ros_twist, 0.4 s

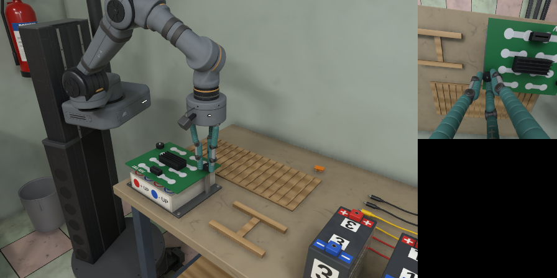R 536 -179 96, 0 0 -100, -88 -48 0, 23. Base. Camera 816 -867 563, -33 82 -46, 93 37 0

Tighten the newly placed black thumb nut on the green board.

twist: {linear: {x: 0.001, y: -0.001, z: 0.000}, angular: {x: 0.00, y: 0.00, z: -1.73}}
gripper: {position: 0.014}
cmd_vel: {linear: {x: 0.000, y: 0.000}, angular: {z: 0.000}}
